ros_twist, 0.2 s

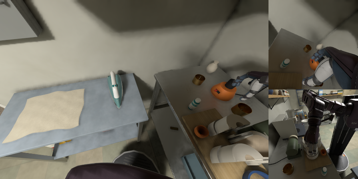R 445 -328 256, 0 0 -100, 100 -5 0, 60, tips 13 3 105, 20 74 105, 5 77 105, -8 33 56, -18 33 50. Base. Head 13 52. Camera 124 15 560, 60 14 -79, 23 -97 0

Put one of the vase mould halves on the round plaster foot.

twist: {linear: {x: -0.097, y: -0.110, z: -0.123}, angular: {x: -0.03, y: -0.02, z: -0.29}}
gripper: {position: 0.051}
thumb: {thumb_x: 0.000, thumb_y: 0.000, thumb_z: 0.000}
index: {index_x: 0.000, index_y: -0.018, index_z: 0.001}
middle: {middle_x: 0.000, middle_y: -0.005, middle_z: 0.000}
ring: {ring_x: 0.000, ring_y: 0.000, ring_z: 0.000}
little: {little_x: 0.000, little_y: 0.000, little_z: 0.000}
cmd_vel: {linear: {x: 0.000, y: 0.000}, angular: {z: 0.00}}
head: {pan: 0.00, tilt: 0.00}
